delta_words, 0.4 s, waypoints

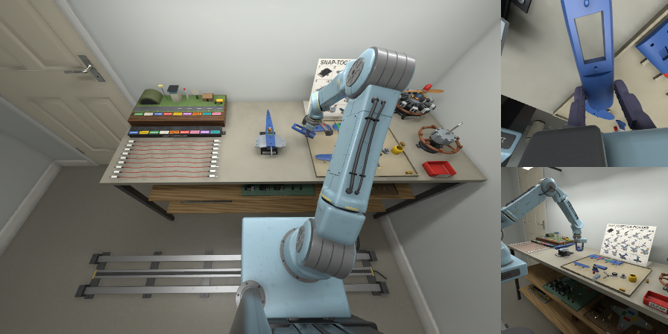R 289 630 588, 0 100 0, 60 -1 80, 39. Base. Camera 722, 0 85 53, 100 0 0

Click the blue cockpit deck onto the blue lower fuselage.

R left 102 up 26 near 21 cw 27 close 38
